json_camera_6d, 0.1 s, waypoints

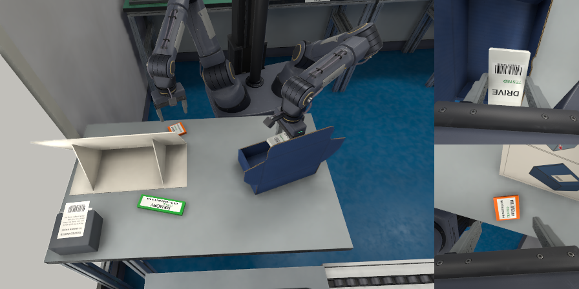R -168 -118 1064, 4 59 81, -90 37 -23, 86. L 230 -17 954, 3 58 81, -42 -73 54, 57. Base. Camera 891, -4 -59 -81
{"right": {"position": [-0.168, -0.118, 1.064], "rotation": [0.435, 0.715, -0.547, -0.899, 0.373, -0.228], "gripper": 0.086}, "left": {"position": [0.230, -0.017, 0.954], "rotation": [-0.906, 0.359, -0.224, -0.422, -0.728, 0.540], "gripper": 0.057}, "base": [0.000, 0.000, 0.000]}

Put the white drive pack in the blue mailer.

{"right": {"position": [-0.168, -0.118, 1.065], "rotation": [0.435, 0.715, -0.547, -0.899, 0.373, -0.228], "gripper": 0.086}, "left": {"position": [0.245, 0.002, 0.957], "rotation": [-0.939, 0.298, -0.170, -0.341, -0.751, 0.565], "gripper": 0.054}, "base": [0.000, 0.000, 0.000]}
